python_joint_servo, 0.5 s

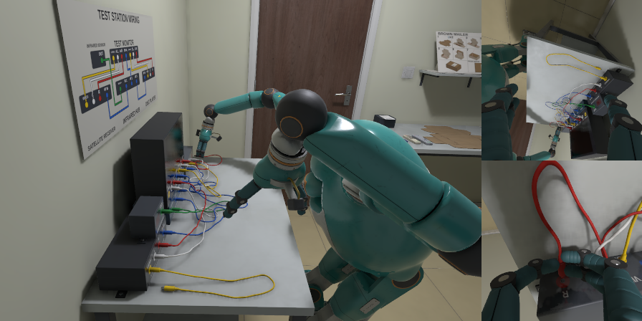R joints 115 85 -112 63 127 -59 -98, 602 -517 33, 22 13 -97, 2 99 14, 4, tips 0 -12 130, 12 7 131, -12 11 132. L joints 143 123 -84 109 -48 102 44, 350 386 298, 12 -41 -90, 96 26 1, 126, tips 0 75 145, 12 -74 147, -12 -74 147. Torso joints 383. Base. Camera 407 902 613, -1 -92 -38, -100 -1 4
right.servo_j([2.004, 1.492, -1.951, 1.095, 2.221, -1.032, -1.708])
right.gripper.move(0.004)
right.move_thumb(0.000, -0.012, 0.130)
right.move_index(0.012, 0.007, 0.131)
right.move_middle(-0.012, 0.011, 0.132)
left.servo_j([2.493, 2.143, -1.460, 1.911, -0.840, 1.779, 0.762])
left.gripper.move(0.126)
left.move_thumb(0.000, 0.075, 0.145)
left.move_index(0.012, -0.074, 0.147)
left.move_middle(-0.012, -0.074, 0.147)
torso.move(0.383)
base.move(0.000, 0.000, 0.000)

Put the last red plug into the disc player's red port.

right.servo_j([1.980, 1.441, -1.930, 1.008, 2.244, -1.057, -1.737])
right.gripper.move(0.000)
right.move_thumb(0.000, 0.000, 0.122)
right.move_index(0.012, -0.002, 0.126)
right.move_middle(-0.012, 0.000, 0.126)
